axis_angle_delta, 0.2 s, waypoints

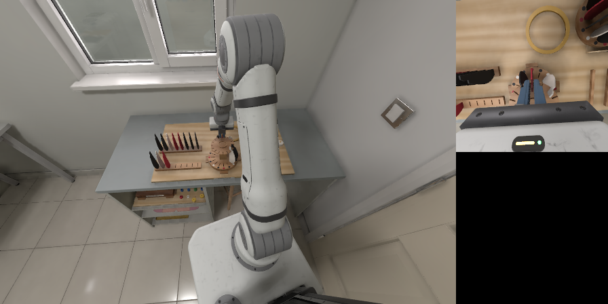R 562 -54 152, 18 -5 -98, -29 -96 0, 8. Base. Head -20 52. Camera -6 124 760, 58 -22 -78, -35 -94 0

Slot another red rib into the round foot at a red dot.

position: 0.0 0.0 1.3; gripper: 0.9
